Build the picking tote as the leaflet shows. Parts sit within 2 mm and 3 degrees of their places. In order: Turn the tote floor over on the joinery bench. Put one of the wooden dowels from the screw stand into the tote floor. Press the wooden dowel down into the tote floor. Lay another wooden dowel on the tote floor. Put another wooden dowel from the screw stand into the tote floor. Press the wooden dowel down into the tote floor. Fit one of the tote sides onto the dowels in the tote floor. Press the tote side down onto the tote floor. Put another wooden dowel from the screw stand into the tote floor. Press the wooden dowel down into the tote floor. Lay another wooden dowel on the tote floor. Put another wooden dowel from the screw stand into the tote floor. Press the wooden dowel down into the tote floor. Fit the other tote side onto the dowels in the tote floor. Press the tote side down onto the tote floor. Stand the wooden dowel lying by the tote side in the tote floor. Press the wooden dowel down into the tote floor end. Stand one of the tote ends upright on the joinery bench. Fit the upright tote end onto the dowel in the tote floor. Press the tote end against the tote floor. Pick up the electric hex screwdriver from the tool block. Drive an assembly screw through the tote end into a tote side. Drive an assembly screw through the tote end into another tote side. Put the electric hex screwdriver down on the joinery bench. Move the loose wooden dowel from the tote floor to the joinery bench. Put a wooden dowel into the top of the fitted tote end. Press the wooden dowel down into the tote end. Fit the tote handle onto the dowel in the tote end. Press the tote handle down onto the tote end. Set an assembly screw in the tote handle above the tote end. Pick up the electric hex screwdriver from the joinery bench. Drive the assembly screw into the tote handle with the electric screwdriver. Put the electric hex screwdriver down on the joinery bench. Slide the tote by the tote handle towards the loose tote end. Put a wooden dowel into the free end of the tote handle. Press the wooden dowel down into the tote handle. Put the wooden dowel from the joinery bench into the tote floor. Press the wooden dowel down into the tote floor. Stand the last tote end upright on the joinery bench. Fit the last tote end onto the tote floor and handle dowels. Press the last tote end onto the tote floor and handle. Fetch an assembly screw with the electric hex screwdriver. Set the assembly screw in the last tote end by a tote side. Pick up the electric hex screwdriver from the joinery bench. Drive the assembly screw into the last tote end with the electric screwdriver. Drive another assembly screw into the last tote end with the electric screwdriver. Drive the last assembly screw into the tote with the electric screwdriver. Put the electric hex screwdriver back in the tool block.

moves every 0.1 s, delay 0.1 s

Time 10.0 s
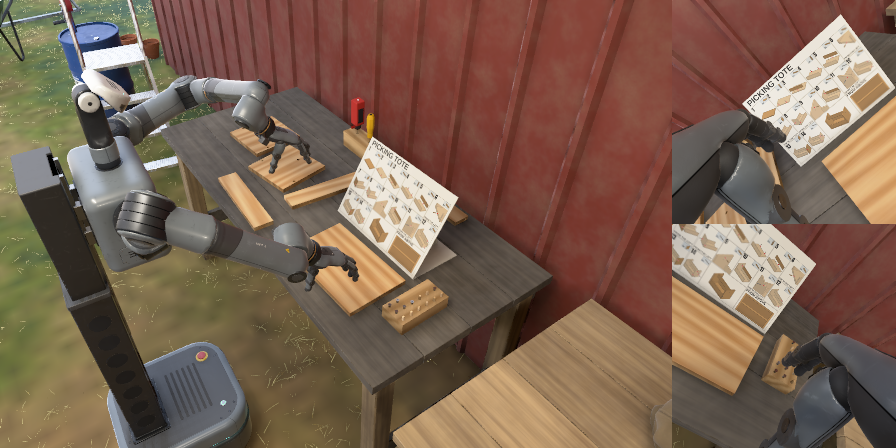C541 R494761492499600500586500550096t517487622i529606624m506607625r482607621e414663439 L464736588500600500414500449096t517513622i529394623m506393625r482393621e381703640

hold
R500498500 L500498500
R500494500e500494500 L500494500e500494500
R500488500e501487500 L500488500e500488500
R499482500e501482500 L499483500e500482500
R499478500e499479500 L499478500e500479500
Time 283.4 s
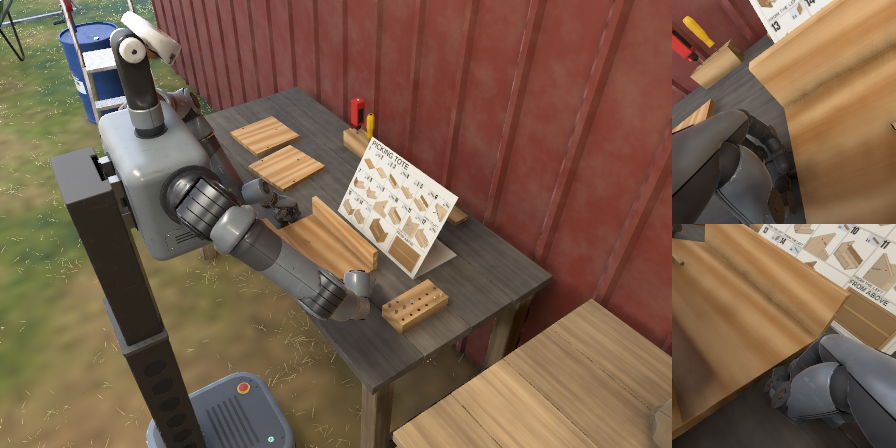C541 R511821531477597512549501587000t538563602i525542564m506540564r487537560e492717441 L455818614501600498433499426000t517463608i525446609m506455565r487458558e384700611

hold
R500500500
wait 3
L501501499
hold
hold
L502501498
L502501497
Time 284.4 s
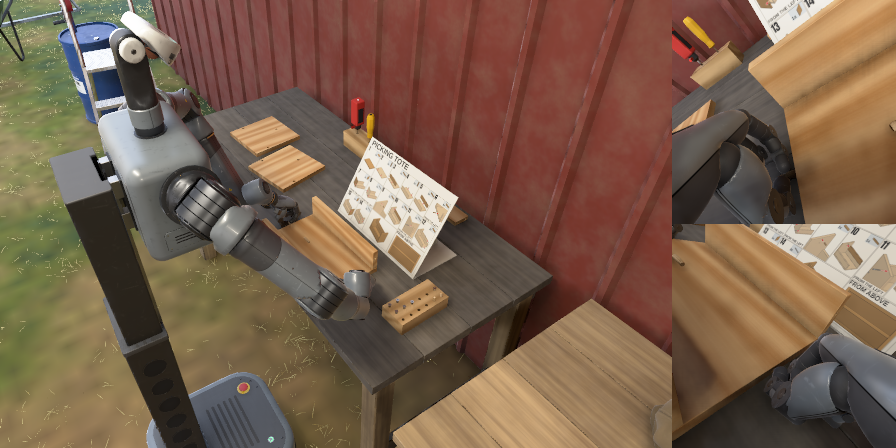C541 R511821532477597512549501587000t538563602i525542564m506540564r487537560e493717441 L455818613501600498433499426000t516463608i525446609m506455565r487458558e384700611

L502501497
L502501497t503496498
hold
hold
R500500501 Lt503493497i499507496r500500501
R499500502 Lt503489495i499510493
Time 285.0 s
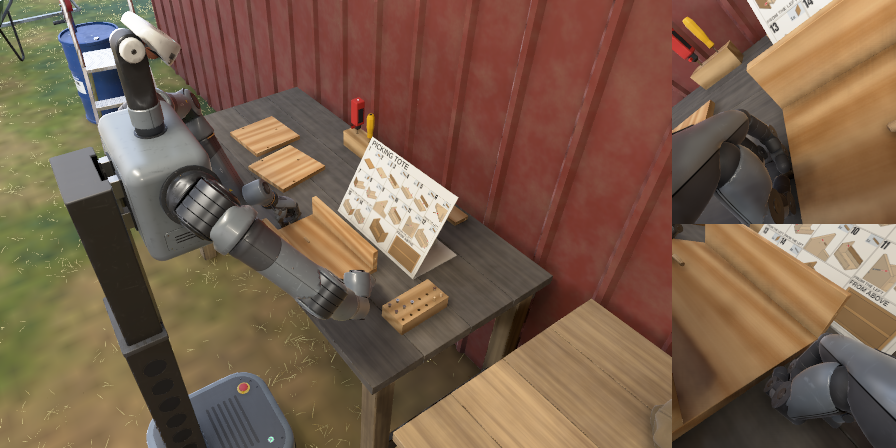C541 R511821532477597512549501587000t538563602i525542564m506540564r487537560e493717441 L455818613501600498433499426000t517463607i525446609m506455565r487458558e384700611

Lr500500499
Rt499502499 Li499511493m500500499
L502501498t504489495r500499499
L502501497m500500499
L502501496
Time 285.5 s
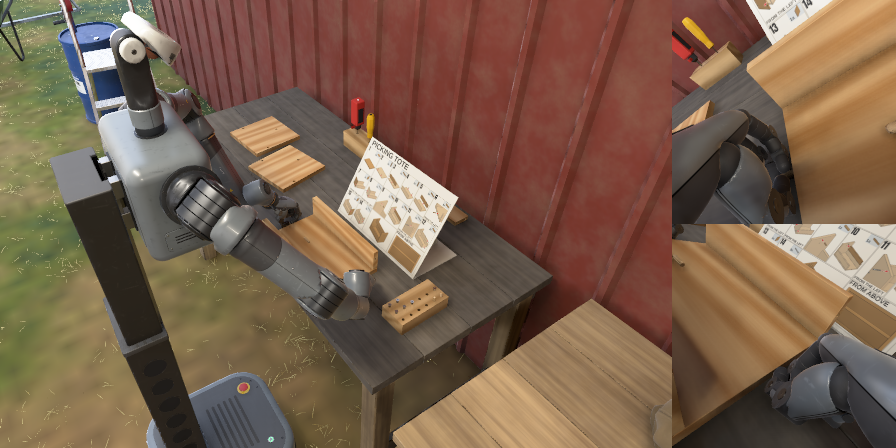C541 R510821532477597512549501587000t537563602i525542564m506540564r487537560e493717441 L456818613501600498433499426000t517463607i525446609m506455564r486457557e384700611

Rt500503498 L502501495
L502501496
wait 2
Rt499503498
Rt499504498 Lt503491495i499510493r500500499
Rt500503498 L501501499t503492496i499509494
L500500500t503493497i499508495
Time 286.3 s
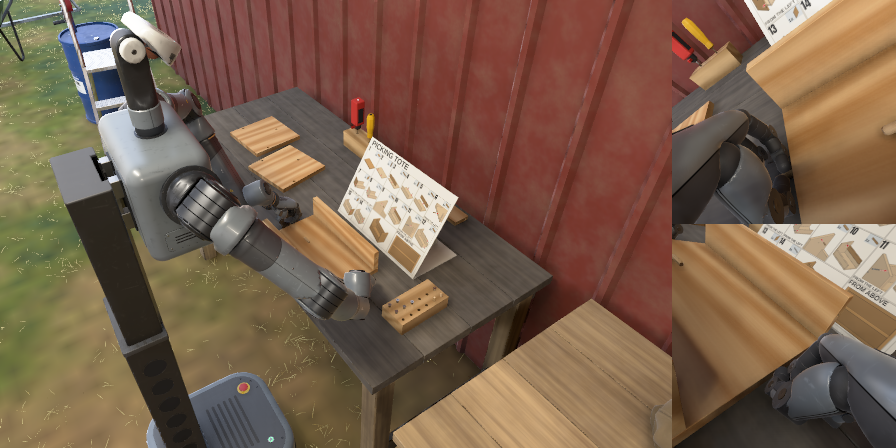C541 R511821532477597512549501587000t537564602i525543564m506540564r487537560e493717441 L456818612501600498433499426000t517463607i525446609m506455564r486457557e385700610

Rt500503497 Lt503494498i499507496
Lt502496499i499505497
R498500502 Lt501499499i500502499
Rt500503498 Lt500501500i500499500
Ri500501500 Lt500502500
L500501500t500502500i500498500
Lt500503500i500497500
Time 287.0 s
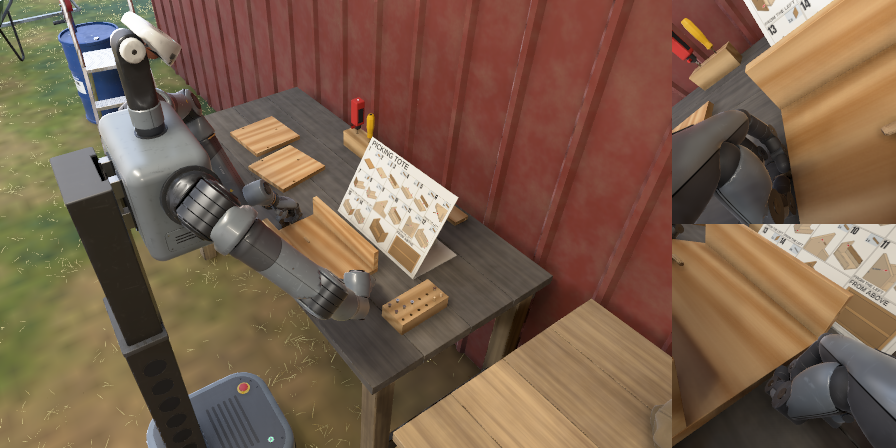C541 R511821532477597512549501587000t537564601i525543564m506540564r487537560e492717441 L456818612501600498433499426000t517464607i525445609m506455564r486457556e385700611

Lt500506500i501493500m500500502r500501502
Li501493500m500501505r500501505
Lm500500506r500501505
Lm500500506r500501505
L499499500t501501500m500500505r500501505
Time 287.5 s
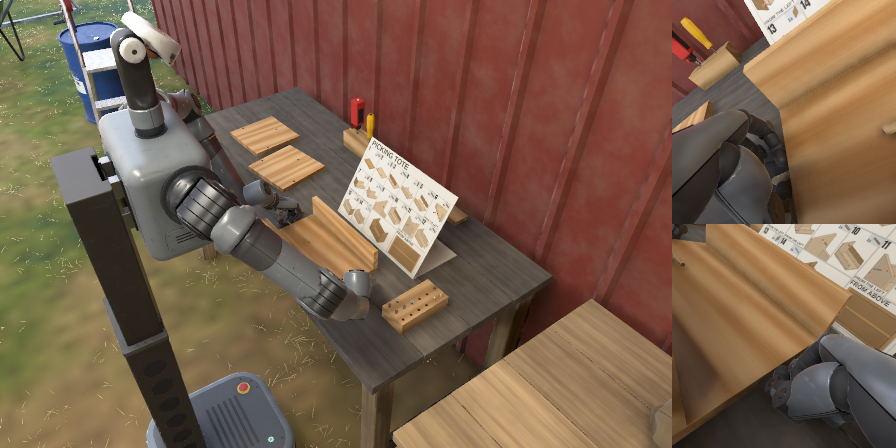C541 R510821532477597512549501587000t537565601i525544564m506540564r487537560e493717441 L456818612501600498433499426007t516470607i525437609m506456568r487458560e385700610

L498495503m500501504r500501505
L496491506
Rt499502499 L495489507m500500502
L495488506
L495488507
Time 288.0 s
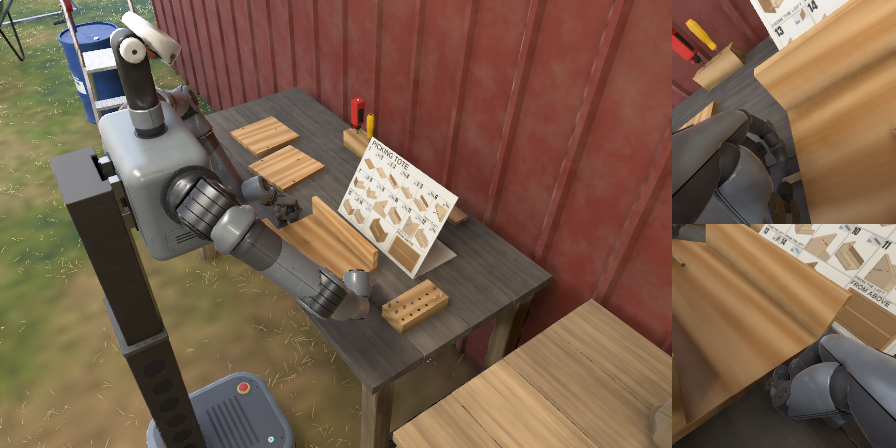C541 R510821532477597512549501587000t537565601i525544564m506540564r487537560e493717441 L455815614501600498433499426008t517471607i525437609m506456574r487459566e382698612

L495490506
L497494503
hold
L500500500
hold
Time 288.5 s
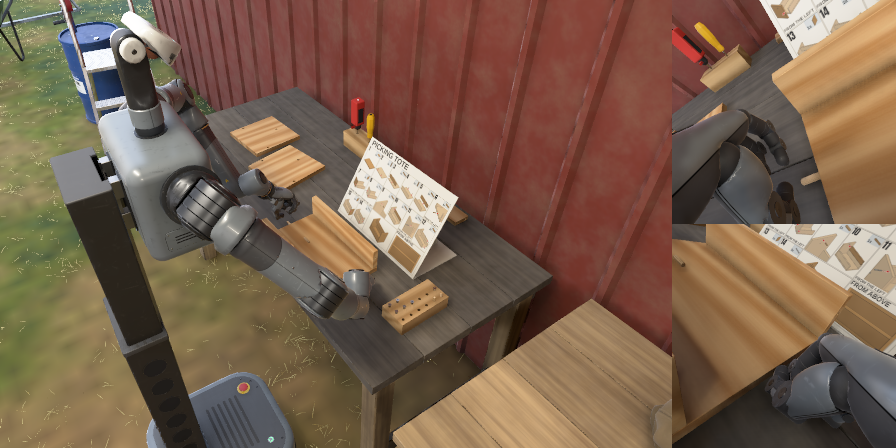C541 R510821532477597512549501587000t537565601i525544564m506540564r487537560e493717441 L453810617501600498433499426008t517471607i525437609m506456575r487459566e380694613

Rt500500499i500501500 Lt500499500
Rt500498500 Lt512493503i501491504m500500505r500501501
Lt533479501i503465509m500489531r500501516
Lt545462490i506441501m500446549r499474547
Lt536449475i507434482m500403527r494423545
Lt510446466m500405493r492403515
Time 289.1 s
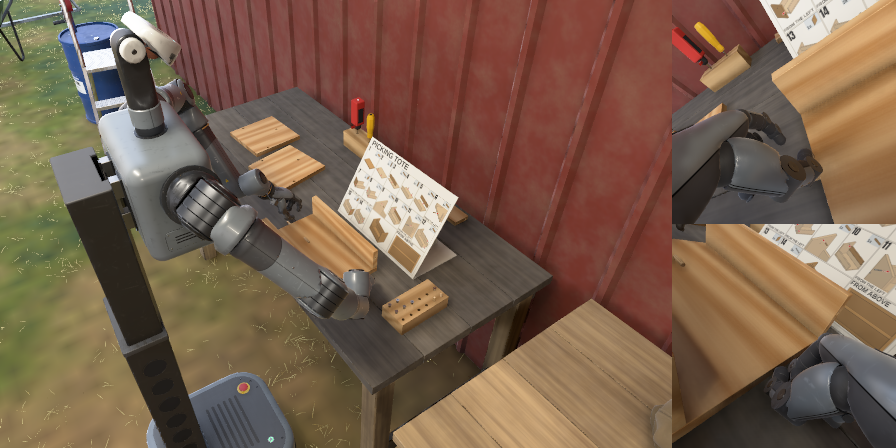C541 R510821532477597512549501587000t537563602i525545564m506540564r487537560e493717441 L453810617501600498433499426021t559444605i530389617m506426621r487450603e380694613

Lt491461474r493428487
Lt487481488i500497497m500489492r497469483
Rt500501500 Lt493497500i498521515m500506505r499491492
Ri500499500 Lt500511511i493569517m500554521r502519512
Lt496522519i492594484m500596496r507575512
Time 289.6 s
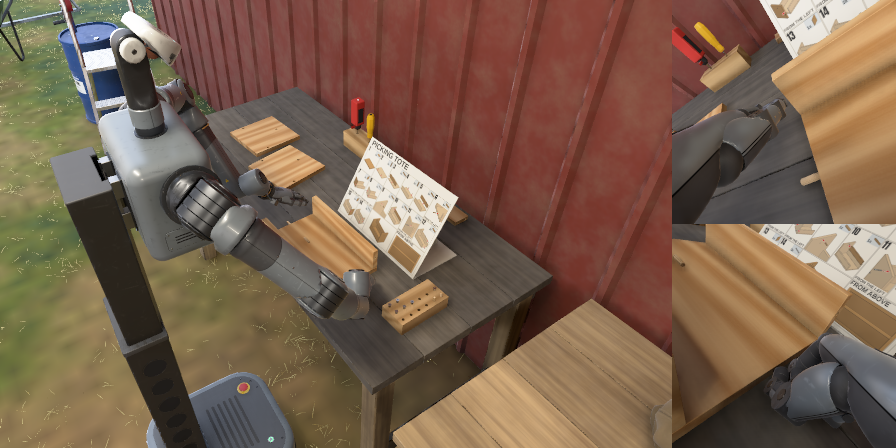C541 R510821532477597512549501587000t537563602i525545564m506540564r487537560e493717441 L453810617501600498433499426018t559399577i532372609m506358612r479361602e380694613

Lt483531522i495572451m500593456r508599475
Rt500502500i500498500 Lt481525516i498530454m500552442r505572442
Lt484516508
Lt493506503m500501488
Lt497503501i500500498m500499494r500500494
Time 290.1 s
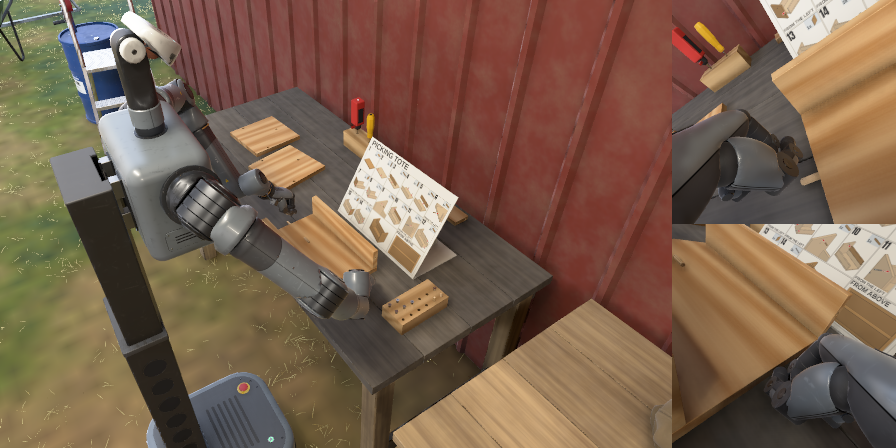C541 R510821532477597512549501587000t538563603i525543564m506540564r487537560e493717441 L453810617501600498433499426000t541433601i525459569m506461569r487463563e380694613

L499501501500501500500t498502501i500500498r500500498e501499500
L495507505502506501500i500500498e501502499
L490514509503512502500i500500498e498504498
L486517510503514502500t498500500i500500498e496506498
L487515510504513502500i500500498
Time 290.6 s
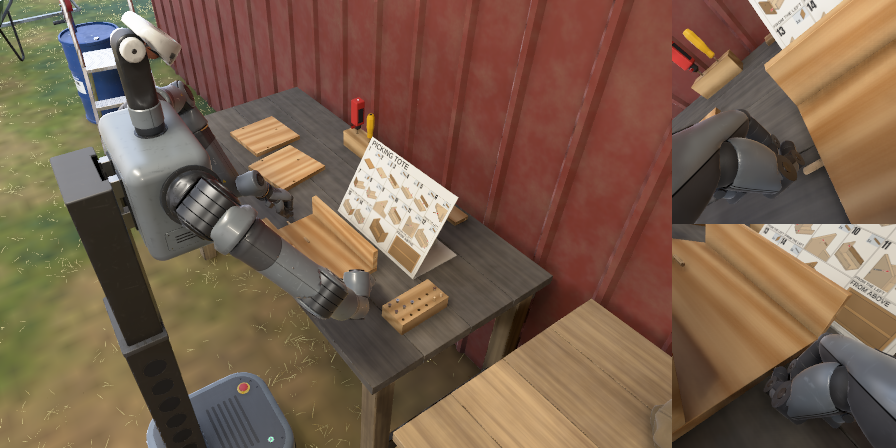C541 R510821532477597512549501587000t538563603i525543565m506540564r487537560e492717441 L450815619499600501425500434000t539436602i525458567m506460565r487463559e380695613

L492509506502508502500i500500498
L497503502501503501500i500500498
hold
Lt499500499
hold
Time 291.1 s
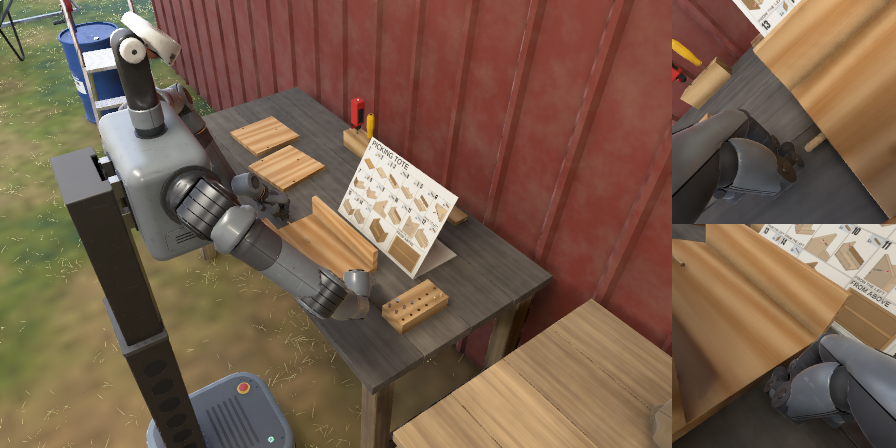C541 R510821532477597512549501587000t538563603i525543565m506540564r487537560e493717441 L447818622497600505418500442000t538436602i525458566m506460565r487463559e379697612

hold
R501500500 L502503498i500500499
R501500501500499499500 L504506495500499500500
R500500502 L505505494
R499499503500500500500 L505502494t499499500
R498499503t499502498 L504500494i500501499
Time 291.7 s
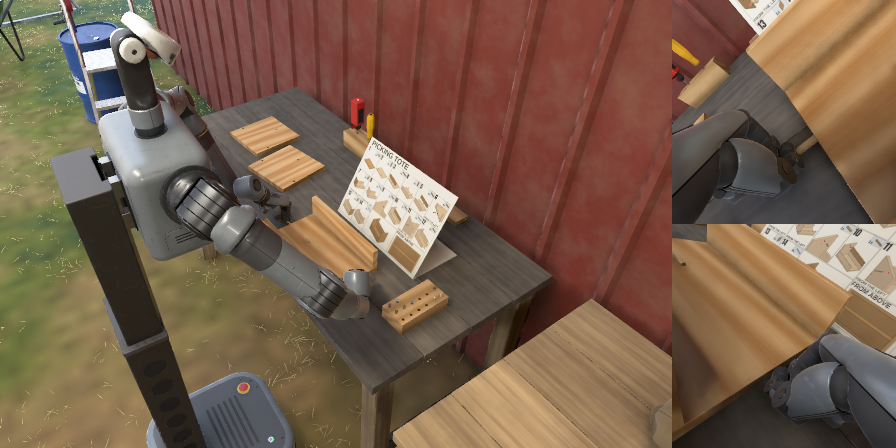C541 R511821533478597512548500588000t538563603i525543565m506540564r487537560e493717442 L448820620497600505419500442000t538437602i525457565m506460565r487463559e380698611

R497500504 L504499493t500498500
R496500505 L505500492t501499499i500500499
R495500505t500503498 L506500491
R494500506t501504497 L507500489t501498499
R493500507 L507500488499501500500
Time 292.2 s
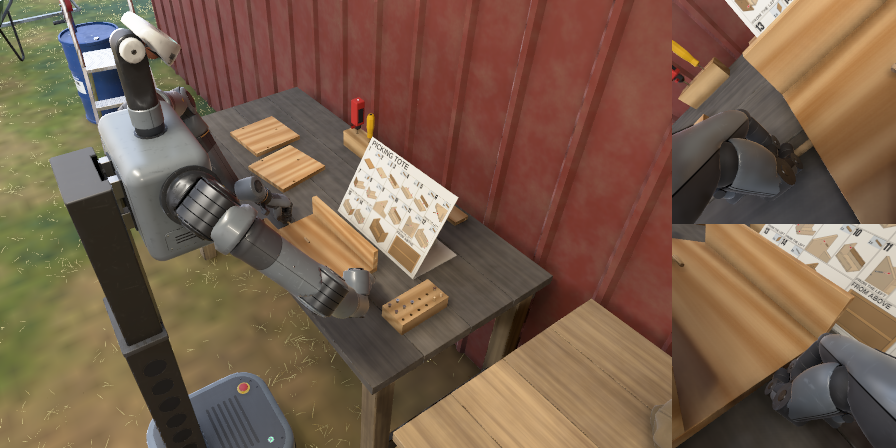C541 R510821533478597512549500587000t536562603i525543564m506540564r487537560e493717442 L449820619497600505419500441000t536437602i525457565m506460565r487463559e381699611

R493500508t501505497 L508500488t502498499
R492500509t502505497 L508501487
R491500510t502506496 L509501486t503498498i500500499
R490500510 L509501485
R489500511t503507496 L509501485
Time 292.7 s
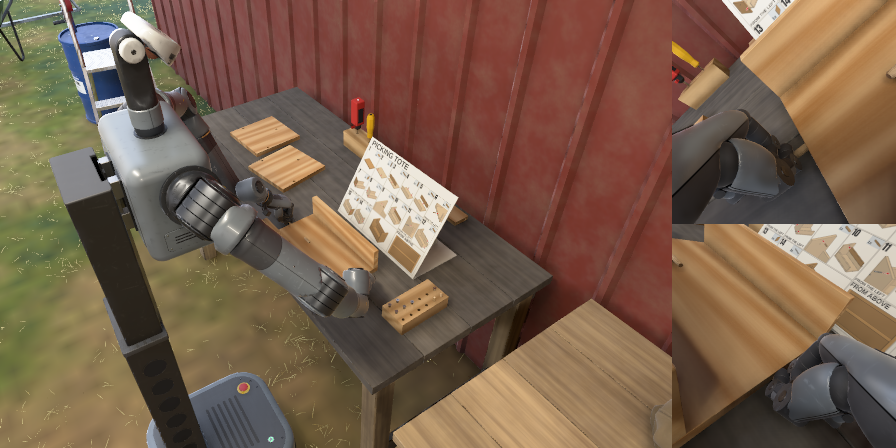C541 R511821533478597512549500587000t535562603i525543564m506540564r487537560e493717443 L450819617497600505420500440000t535436602i525457565m506460565r487463559e381699611

R488500512t503507495 L510501484t504498498
Rt503508495 L510501483i500499500
R487500513 L510501483
Rt504509494 L510501483t505499499
L510501483i500499500
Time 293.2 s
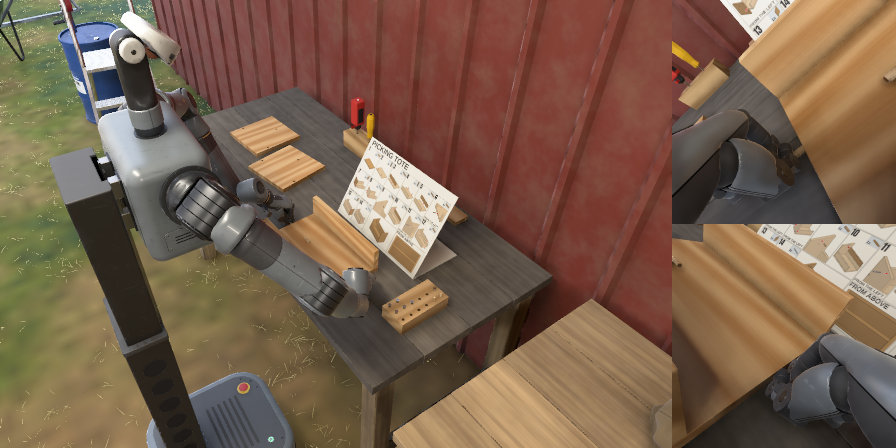C541 R511821534479597512550500587000t535562603i525543564m506540564r487537560e493717443 L451819617497600505420501440000t535436601i525455564m506460565r487463559e382700611

R500500500500500500500 L500500500500500500500t506499499i500500501
Rt505509493
R499500503
Rt501507493 L502501497t503500500
Li500499500
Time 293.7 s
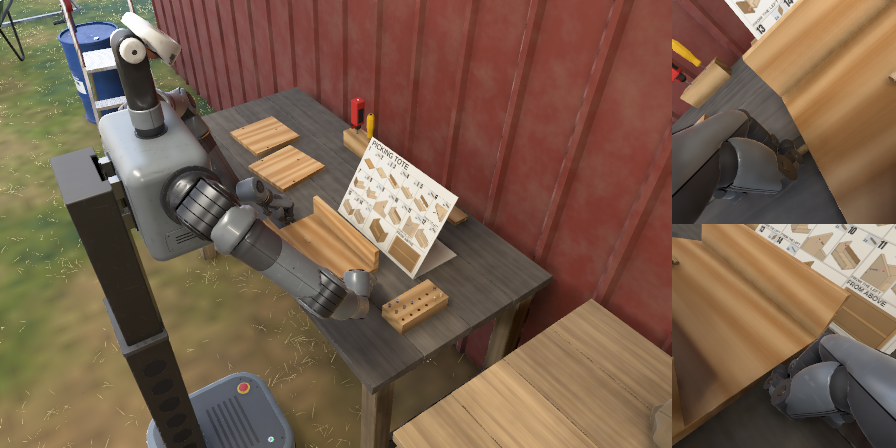C541 R512821533479597512550500587000t539565602i525543564m506540564r487537560e493717442 L450819618497600505421501439000t539435600i525455565m506460565r487463559e381699611

Lt502500501
hold
Lt501501502
R498496500500499501500t500506495 L497501500499502501500t500502503
R501493493500497501500 L492500505499503501500
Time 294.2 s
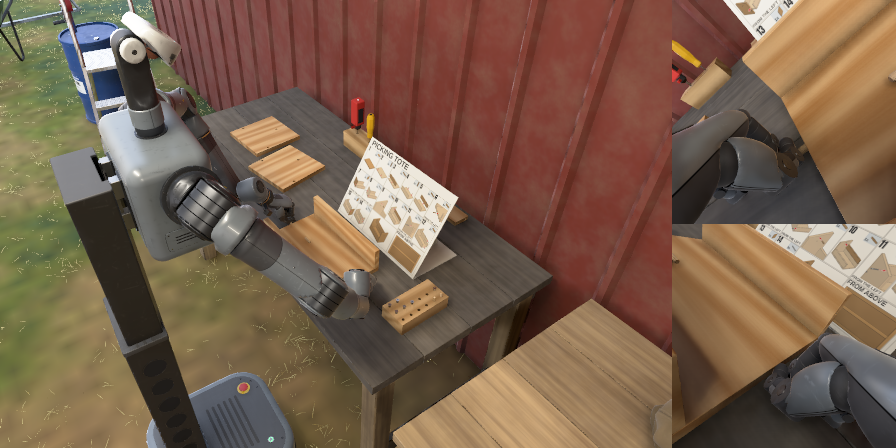C541 R512822533479597512550500587000t539566601i525543564m506540564r487537560e493717442 L451819618497600505421501439000t540433599i525454565m506460565r487463559e381699611

R505490487t499504496 L487497511500503501500t499503503i500501500
R510488484 L487492516
R508492487t499498501 L491492511t498501500
Rt499497502 Li500501500
Lt498499499i500502500
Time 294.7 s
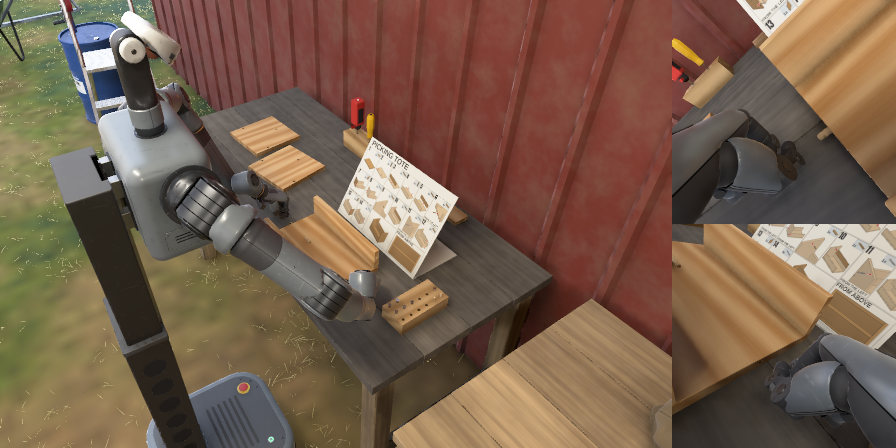C541 R515817527478597511548501588000t540567599i525543564m506540564r487537560e495713437 L445816623497600505418500442000t539436603i525455565m506460565r487463559e376696612

Rt499499501 L500501501
Rt498500501
R498503504 L503502497i500502500e506501500
R495507509 L509505492499500499500e511504499
R493509512500501501500 L512507489t499499499i500501499e510508497
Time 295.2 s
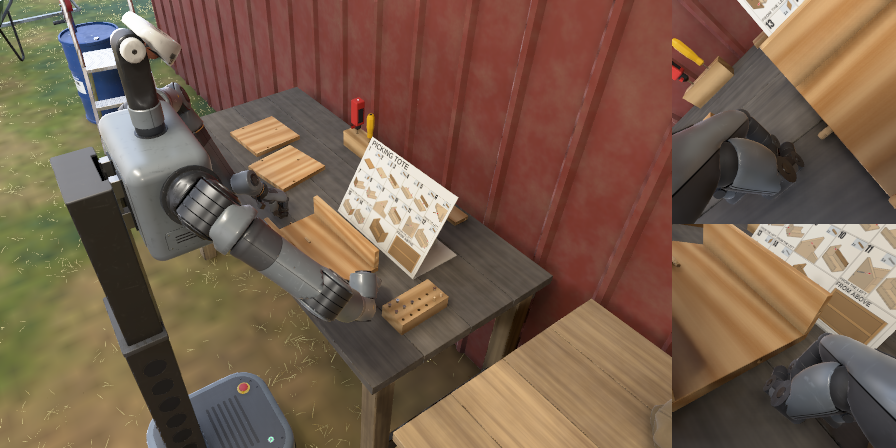C541 R515818527478597511548501588000t538563602i525542564m506540564r487537560e495714437 L446817622496600505418500442000t538436602i525457565m506460565r487463559e377696612

R494509513 L512507490500499500500
R495505511 L509505491i500501499
R496502507501500499500 L505501493
R496500504 L503499493
R495500505500500500500t499502499 L504499493
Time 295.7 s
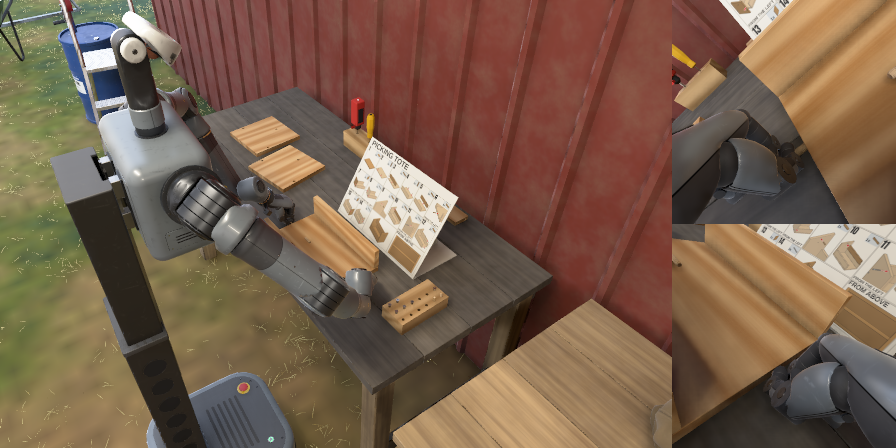C541 R512821533477597512549500587000t538563602i525542564m506540564r487537560e493717442 L451820618497600504419500441000t537437602i525458565m506460565r487463559e382699611

R495500506t499502499 L506500492
R494500507 L507500490t500497498
R492500508t500503498 L507500489
R491501509t500504498 L508500488
R491501510 L508501487t502496497
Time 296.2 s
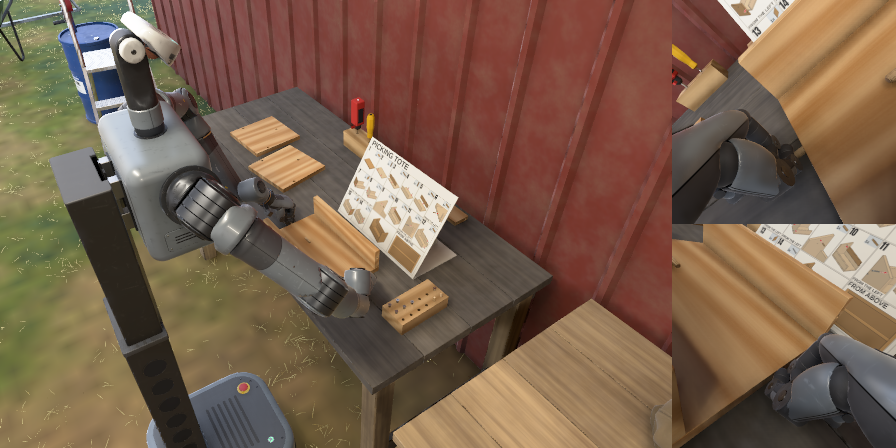C541 R512821534478597512550500587000t536562603i525542564m506540564r487537560e493717443 L452819617497600505420500441000t535437603i525458565m506460565r487463559e382700611

R490501511t502505498 L509501485i500500499
R489501511t502506497 L509501485
L509501484i500500499
R488502511t503507496 Lt503496497
L509501485
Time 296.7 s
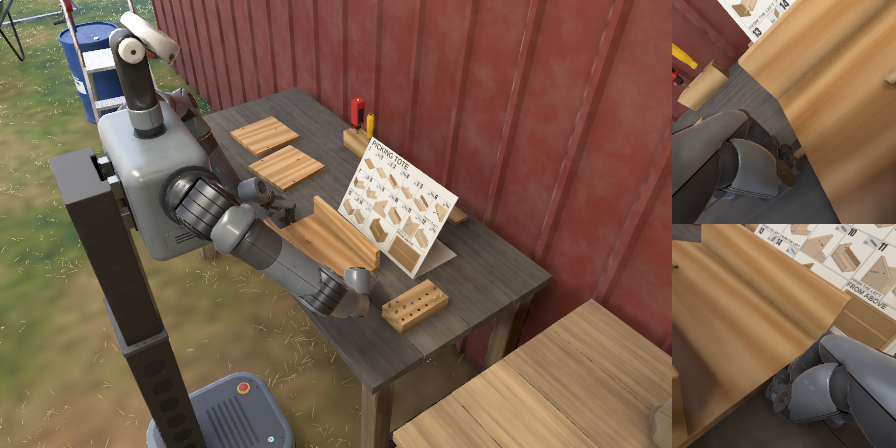C541 R512821534478597513550500586000t534562603i525543564m506540564r487537560e493717443 L452819617497600505420501440000t535437603i525457565m506460565r487463559e382700611

Rt503508496 Lt504496497
Li500500499
Rt504508495 Lt503498499
Li500500499
R489501511 Lt503499500i500501500
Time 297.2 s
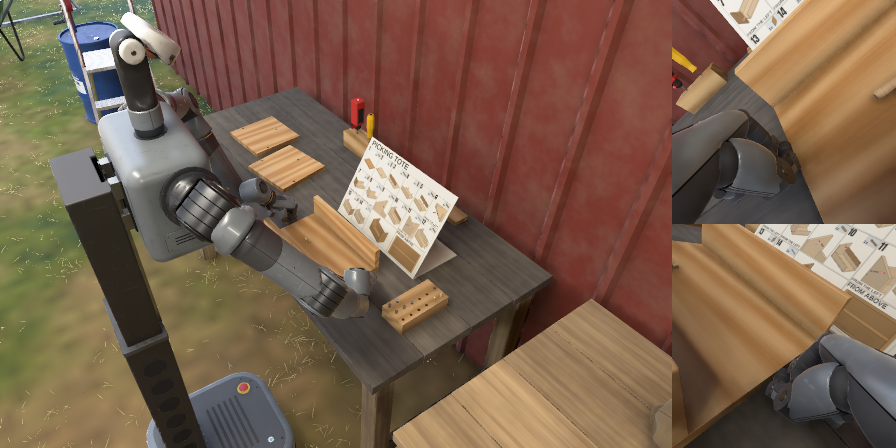C541 R512821534478597513550500586000t535563603i525543564m506540564r487537560e493717443 L454818615498600505420501440000t536435600i525455564m506460565r487463559e383700611

Rt504508494 L503505491
R488501512 L504505490t503499501i500501501
Rt504509494 L505505489
R487500513 L506505488t503499502
Rt504509494 L507505487t504500502
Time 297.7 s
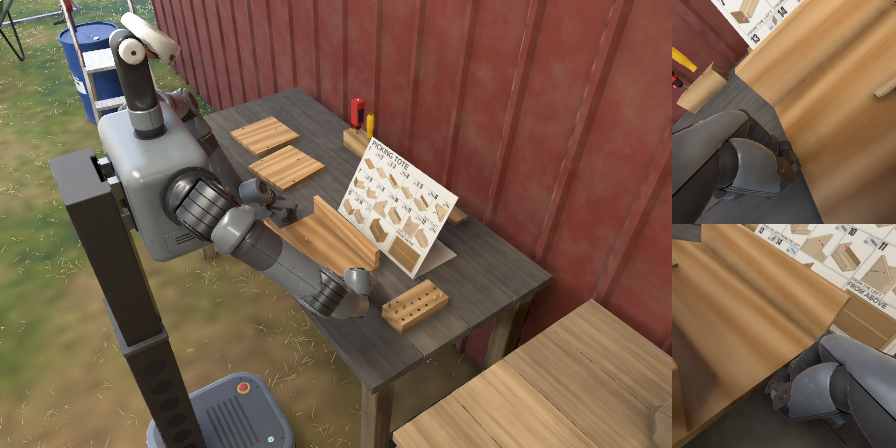C541 R512821534479597513550500586000t536563603i525543564m506540564r487537560e493717443 L454818615498600505420501440000t537435600i525455564m506460565r487463559e383700611

Rt504509493 L508505486
R486501514
L507506486t504501502
Rt504510492
Ri500500501
Rt505510492i500500501 L507506486i500500501
Ri500499500 Lt505501503
Ri500499500 Lt505502503
Rt504510492
hold
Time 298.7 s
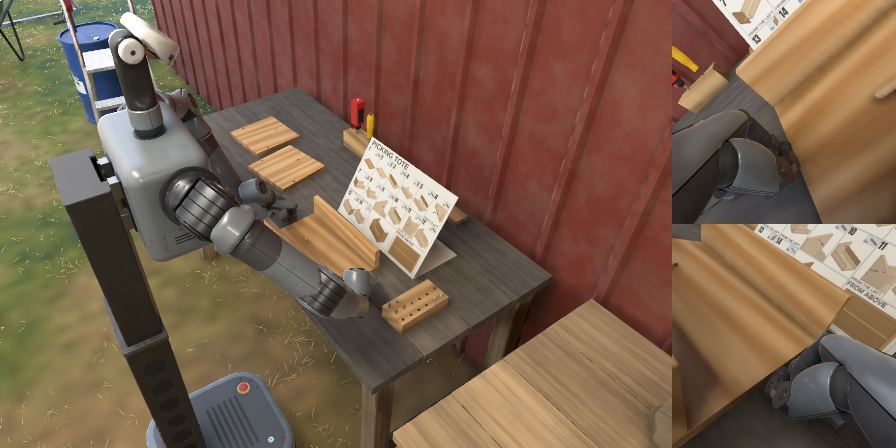C541 R512821534479597513551500586000t537564602i525543564m506540564r487537560e493717443 L454818615498600505420502440000t536435601i525454565m506460565r487463559e383700611

Ri500499500 L508506485t506503503
Ri500499500 L508506484
Rt504511491i500499500
Ri500499500 L509506484
Ri500500499
Ri500500499
Ri500500499 Lt507503504
hold
L508506484t507504504
R490499511i500500499 L505506488
R494499506i500500499 L502506493
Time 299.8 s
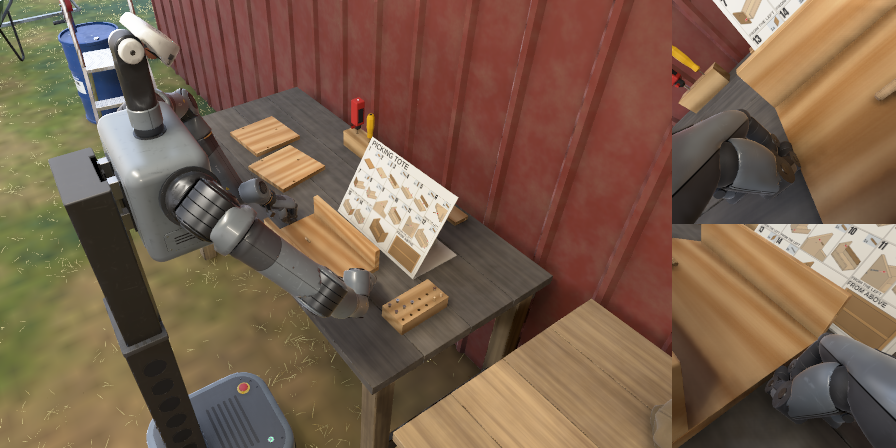C541 R512821534479597513550500586000t537564602i525545563m506540564r487537560e493717443 L454818615499600505420502439000t537435602i525454565m506460565r487463559e383700611

R498499501 L498506498e504500500
R501497496 L494504503
R507491489t502508492 L490499511t505504504
R513487482t500507493 L485494517t503504503i500501500
R512489485t498501498 L487494514i500502499
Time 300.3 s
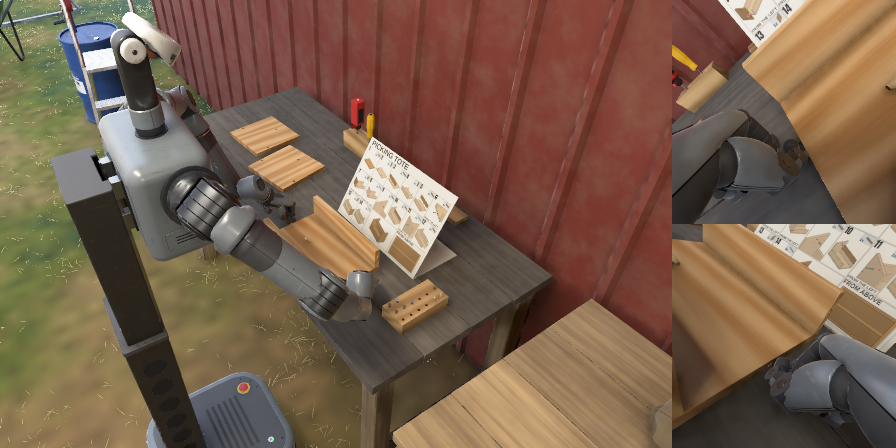C541 R514819530477597512549500587000t542572595i525545562m506540564r487537560e493716440 L451818619498600504419500441000t543437604i525455565m506460565r487463559e381698612

Rt497495504 L495496506t496499498
Rt497494505 Lt493498497i500502499
Rt498494505 Lt495498498
Rt499495503 Lt498499499
Rt499496502 Lt498499499i500501500
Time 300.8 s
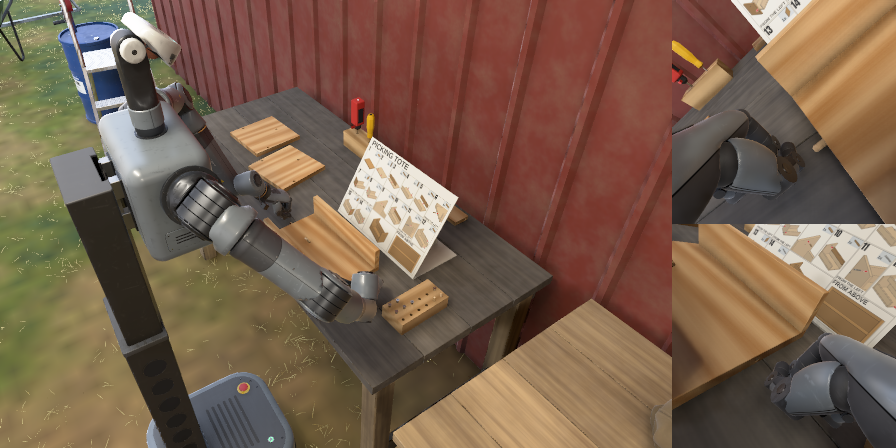C541 R516818527477597512549500587000t540566600i525545562m506540564r487537560e494714437 L449816621497600504419500442000t539437602i525457564m506460565r487463559e378696612

hold
Rt499499501 L500500499
Rt499500501i500500501
Rt499500501
Rt498501500
